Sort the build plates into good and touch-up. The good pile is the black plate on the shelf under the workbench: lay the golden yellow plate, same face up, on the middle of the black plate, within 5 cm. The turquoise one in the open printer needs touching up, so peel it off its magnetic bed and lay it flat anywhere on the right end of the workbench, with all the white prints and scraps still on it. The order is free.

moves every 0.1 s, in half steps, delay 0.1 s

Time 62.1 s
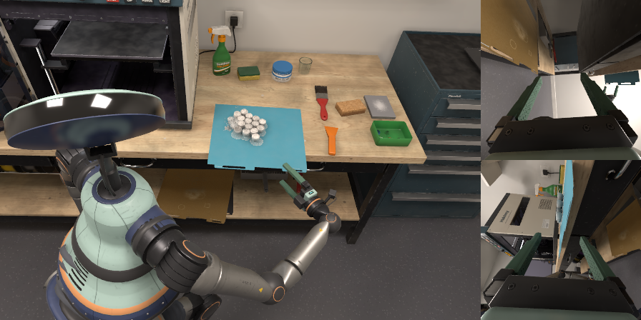C548 R549739454446502584500600498080e533745351 L424830471589505546504400502080e364757458

R486434506488514492500e515484473
R485448529487514494500
R483466549489516495500
R481488567489516495500
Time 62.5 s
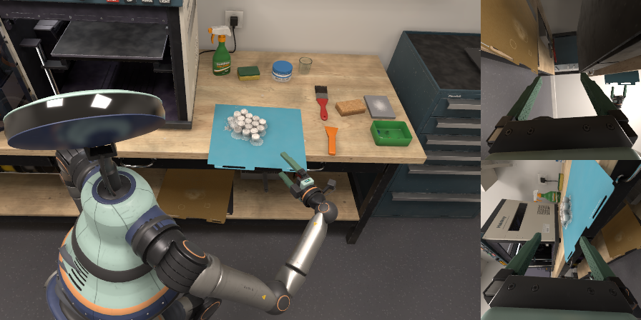C548 R546727455455512589505599489080e536742345 L424830470589505546504400502080e364757458

R480498578490516497500
R482502580490516497500
R481504576491516495500
R486504559493512496500
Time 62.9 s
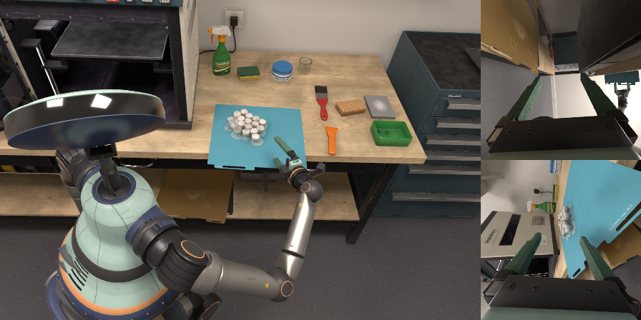C548 R541725473468521592507598480080e537738357 L424830470589505546504400502080e364757458

R493502537496508499500
R497500518
R498500506500502500500
hold
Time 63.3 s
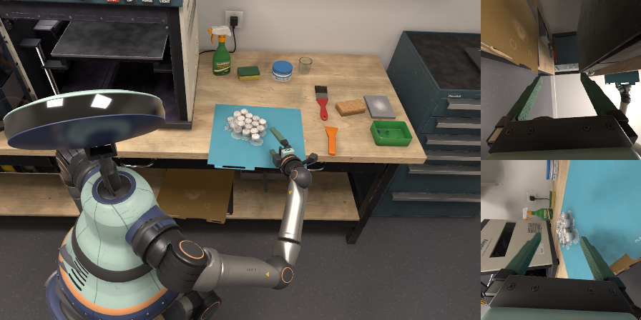C548 R539725480472524593507597477080e537737360 L424830471589505546504400502080e364757458

hold
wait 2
R501502498
R501504498
hold
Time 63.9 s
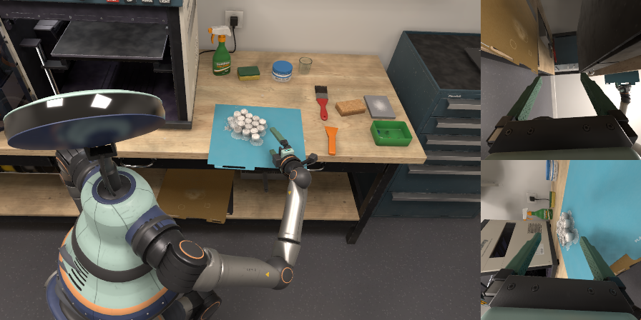C548 R539726480473524593507597477080e537737360 L424830471589505546504400502080e364757458

hold
R498506501
R497512503
R494520505
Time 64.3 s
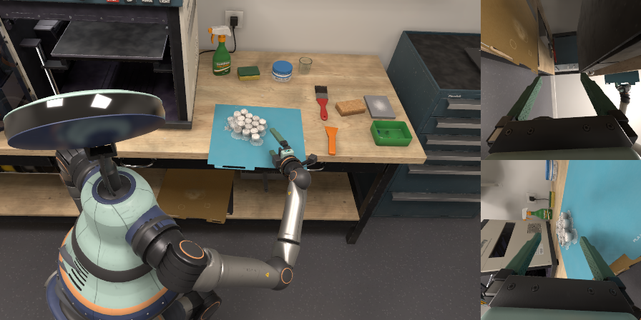C548 R539727480473524593507597477080e537737360 L424830470589505546504400502080e364757458

R492524506
R493522510
R495514517
R494512532
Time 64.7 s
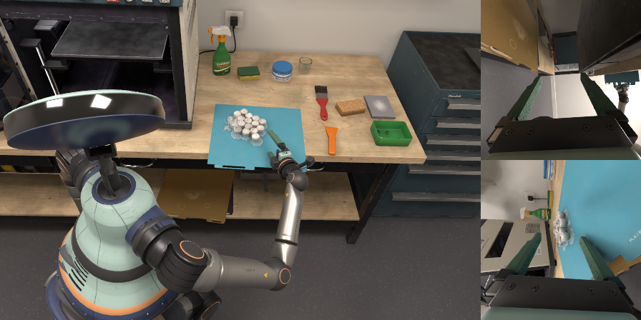C548 R538730482473523593507597478080e536739360 L424830470589505546504400502080e364757458

R497512545
R496512553
R497512556
R497512556
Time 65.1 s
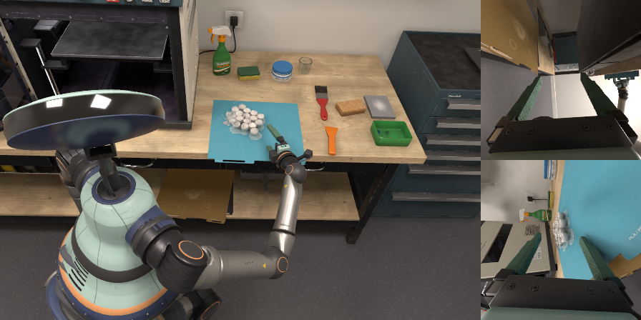C548 R537730490472523593507597478079e534738368 L424830470589505546504400502080e364757458

R499510556
R499510556
R499510556
R500510554
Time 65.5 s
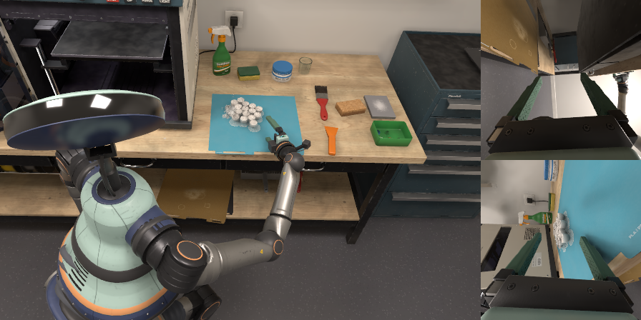C548 R537730503472524593507597477080e531733381 L424830470589505546504400502080e364757458

R500510554
R500510542
R500510527
R500510515
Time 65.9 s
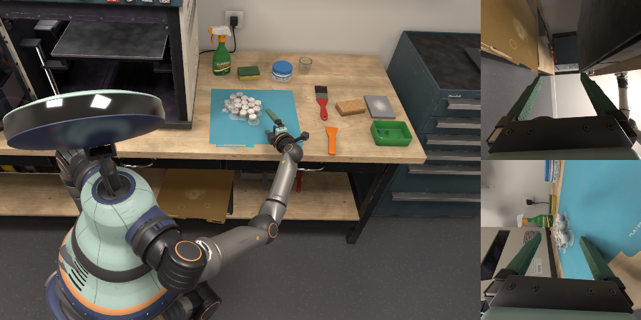C548 R537730511472524593507597477080e527728390 L424830470589505546504400502080e364757458

hold
hold
R500502500
R499490496
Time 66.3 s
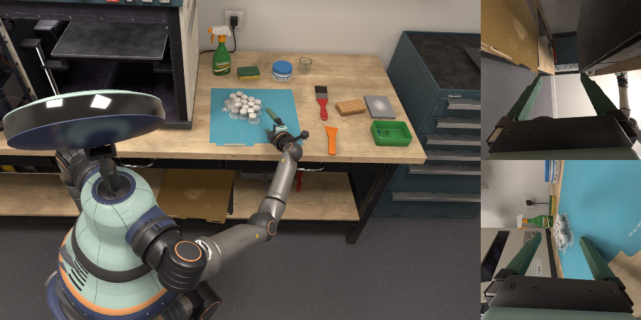C548 R537730512472524593507597477080e527727391 L424830470589505546504400502080e364757458

R501474482
R506458466
R513456445
R517460426
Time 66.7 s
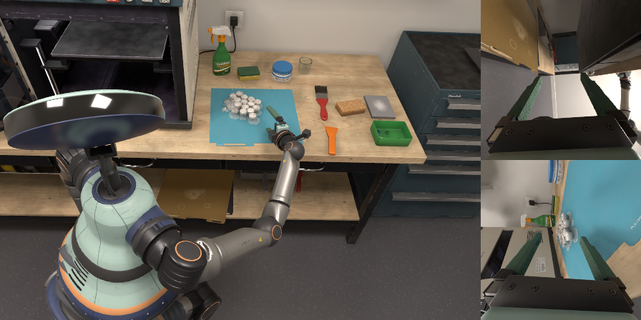C548 R538724507473524593507597477080e530727387 L424830470589505546504400502080e364757458

R519464410e534518425
R521466406
R523468406
R520468414
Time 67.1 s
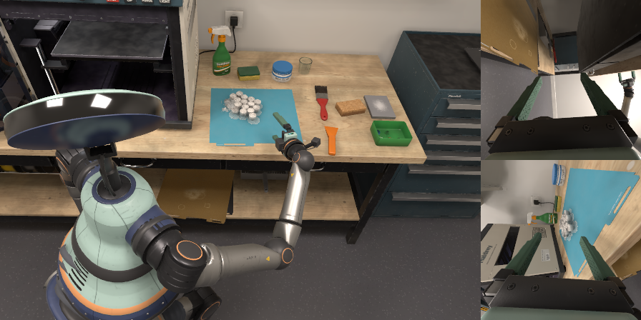C548 R543715485473524593507597477080e539731367 L424830471589505546504400502080e364757458

R514476435
R510484455
R504492480
R502498494
